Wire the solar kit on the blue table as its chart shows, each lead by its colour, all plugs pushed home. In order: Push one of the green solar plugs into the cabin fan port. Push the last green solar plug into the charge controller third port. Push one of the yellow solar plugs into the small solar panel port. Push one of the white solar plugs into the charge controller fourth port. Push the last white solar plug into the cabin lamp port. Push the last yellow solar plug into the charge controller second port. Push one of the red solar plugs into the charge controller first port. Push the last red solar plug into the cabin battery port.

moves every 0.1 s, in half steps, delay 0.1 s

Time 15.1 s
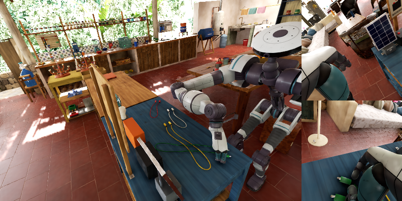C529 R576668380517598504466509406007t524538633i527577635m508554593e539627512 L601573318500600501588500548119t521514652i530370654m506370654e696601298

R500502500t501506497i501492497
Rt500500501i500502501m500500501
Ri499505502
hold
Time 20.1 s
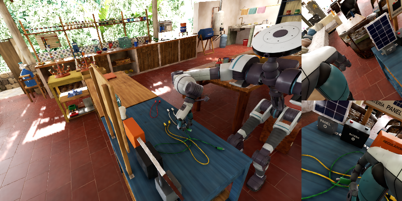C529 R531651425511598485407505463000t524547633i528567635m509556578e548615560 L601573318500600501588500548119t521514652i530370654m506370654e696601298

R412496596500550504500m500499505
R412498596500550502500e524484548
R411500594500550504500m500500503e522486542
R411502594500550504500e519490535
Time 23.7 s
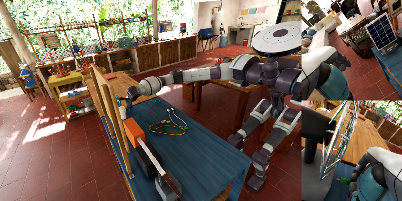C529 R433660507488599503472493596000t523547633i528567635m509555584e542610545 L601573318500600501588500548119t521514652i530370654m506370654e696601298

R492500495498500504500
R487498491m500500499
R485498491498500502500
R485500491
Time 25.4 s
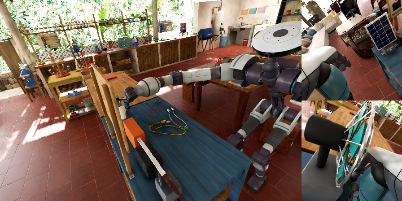C529 R427660503485599502472494596001t522543633i527574635m509554587e540610539 L601573318500600501588500548119t521514652i530370654m506370654e696601298

R504490500t501491501i499507500
R512484501500496500500t501497500
R526476494500486500500
R545470482500472500500
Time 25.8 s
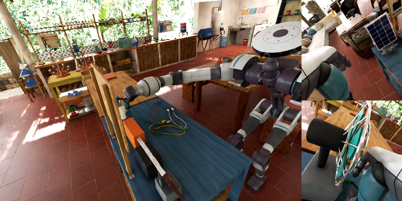C529 R429657503485599502470494595019t524531634i525585635m509555593e541609543 L601573318500600501588499548119t521514652i530370654m506370654e696601298

R569472464498454498500
R588478453498438498500
R598484446496430496500
R600490442496426496500
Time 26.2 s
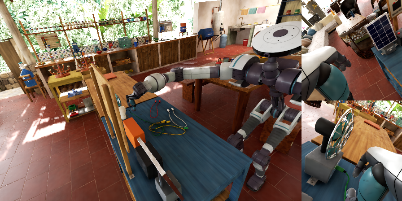C529 R444652495485599497438493578019t524531634i525585635m509555593e549608563 L601573318500600501588499548119t521514652i530370654m506370654e696601298

R600494442496426494500
R599496440498426494500
R599496440496424494500
R599498438496424494500
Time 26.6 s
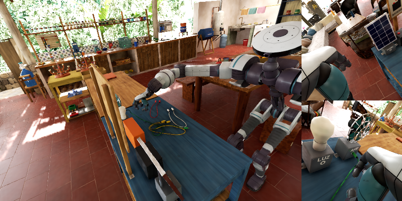C529 R466650482491599490407495536019t524531634i525585635m509555593e558607579 L601573318500600501588500548119t521514652i530370654m506370654e696601298

R599500440496426494500
R599502436498426494500
R601504435498424494500
R601508433498424494500e516490521
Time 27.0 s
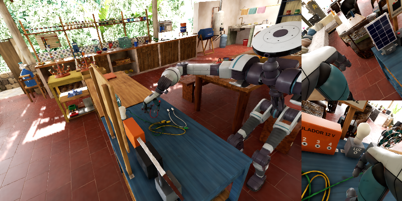C529 R487650469500599487401498483019t524531634i525585635m509555593e564606586 L601573318500600501588500548119t521514652i530370654m506370654e696601298

R603510433498426494500
R603510433498426494500
R603512433498426494500
R601514433500428494500
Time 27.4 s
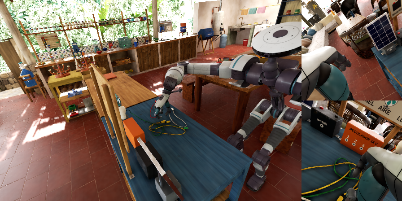C529 R509652456509599490424500435019t524531634i525585635m509555593e564606586 L601573318500600501588500548119t521514652i530370654m506370654e696601298

R599520436500430494500
R587522441500438494500
R565520457500456496500e480510472
R542512472500472496500
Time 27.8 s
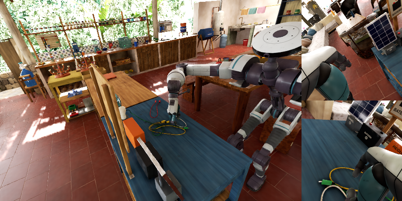C529 R529656444514599497461502408019t524531634i525585635m509555593e559609580 L601573318500600501588499548119t521514652i530370654m506370654e696601298

R519506486
hold
hold
R502510500t500501500i500499500
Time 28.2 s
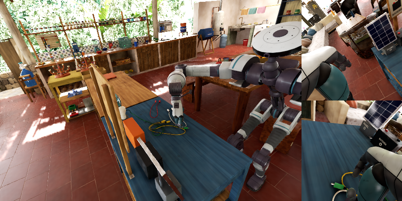C529 R533657441515599498469503405019t524531634i525585635m509555593e558609579 L601573318500600501588500548119t521514652i530370654m506370654e696601298

R506520500t500505500i500496500
R508528499i501495500
R506530500498500500500i501495500
R504532500t500502500i501495500
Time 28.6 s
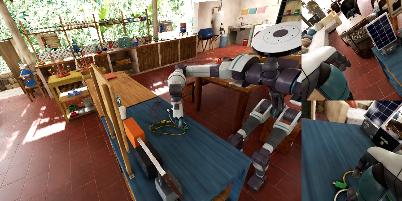C529 R534662441516599498469503405012t524535634i526581635m509555593e559611579 L601573318500600501588500548119t521514652i530370654m506370654e696601298

R504530500i500495500
R504524500t500502500i500495500
R502518498t500503499i500495500
Rt500503499i501495500
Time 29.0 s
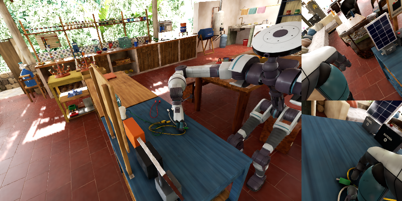C529 R535667441516599497469502405007t524537634i527575635m509555593e559613579 L601573318500600501588500548119t521514652i530370654m506370654e696601298

R500504500t500504500i501495500
Rt500504500i501495500
Rt500504500i500495500
Rt500505500i500498500
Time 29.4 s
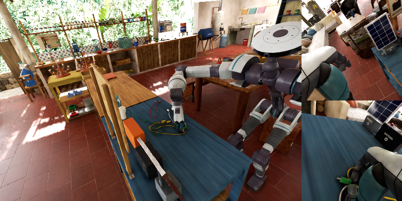C529 R535668441516599497469502405001t524541634i527570636m509555593e559613579 L601573318500600501588500548119t521514652i530370654m506370654e696601298

Ri500500499
Rt501503498i501496498m500500499
Rt501505497i501493497m500500497
Rt501508496i502490495m500499496
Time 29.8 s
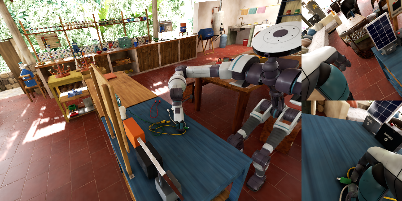C529 R535668441516599497469502405000t524543634i527570636m509555592e559613579 L601573318500600501588500548119t521514652i530370654m506370654e696601298

Ri502491495m500500496
Rt501509496m500500496
Ri501493497m500500496
Rm500500496
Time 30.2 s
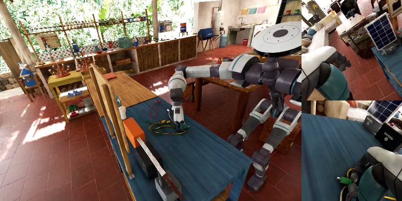C529 R535668441516599497469502405000t524543633i528566634m509554587e559613579 L601573318500600501588500548119t521514652i530370654m506370654e696601298

Rm500500496
Ri501493497m500500496
Rm500500496
R500500500t502509496
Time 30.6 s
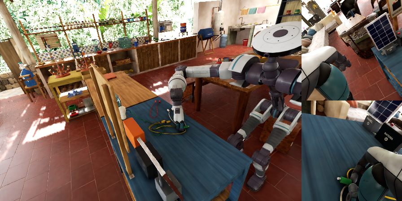C529 R535668441516599497469502405000t523543633i528565634m509554582e559613579 L601573318500600501588500548119t521514652i530370654m506370654e696601298

R500498500m500501498
R498490500500504500500
R496480500500506500500i501493497m500501499
R486460501500520500500
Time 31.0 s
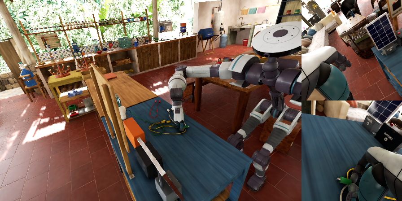C529 R534667441516599497467502406000t523543633i528565634m509555579e559613579 L601573318500600501588499548119t521514652i530370654m506370654e696601298

R472440504500538500500e503476510
R460434507500554500500t502510496e500472506
R454442508498566500500e498478500
R450460506498574500500e493488493
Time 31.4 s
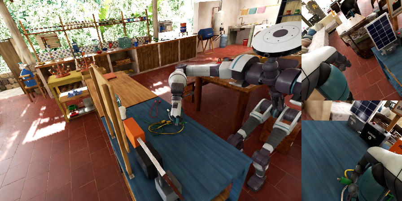C529 R528655442515599492441502419000t523544634i528565635m509556579e559608580 L601573318500600501588500548119t521514652i530370654m506370654e696601298

R446478506498578500500i501492496
R448490506500578500500
R450496506500576502500
R450496506500576502500
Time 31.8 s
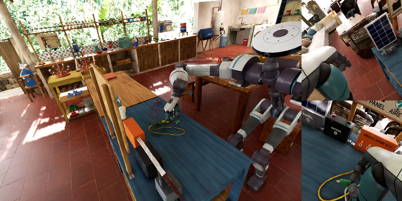C529 R517651443510598484407503463000t522544634i528565635m509556579e556608575 L601573318500600501588500548119t521514652i530370654m506370654e696601298

R450498506500576502500e465504443
R450502504500578502500t504510495e460502429
R450506502502578502500
R450510502502576502500
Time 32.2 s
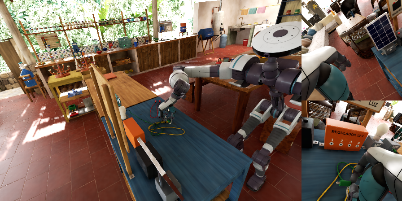C529 R506650444499598480402503518000t521544634i528565635m509556579e549609563 L601573318500600501588500548119t521514652i530370654m506370654e696601298

R450510502502576502500
R450512502502578502500e465498413
R450514500502578500500e467472416
R450518500502574502500e469450416
